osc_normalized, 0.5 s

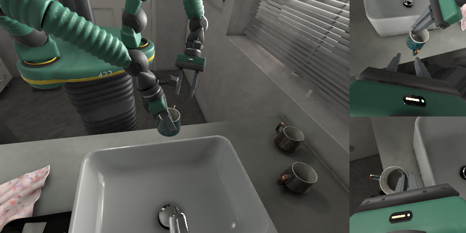R 516 135 127, 25 36 -90, 92 -39 10, 8. L 419 249 174, 40 -41 -82, -71 -70 0, 46. Camera 899 -118 610, -60 41 -69, 52 85 6

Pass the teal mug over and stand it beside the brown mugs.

[0.039, 0.133, -0.003, 0.003, 0.002, 0.049, 0.99, 0.038, -0.047, -0.085, 0.007, 0.009, 0.005, 0.16]
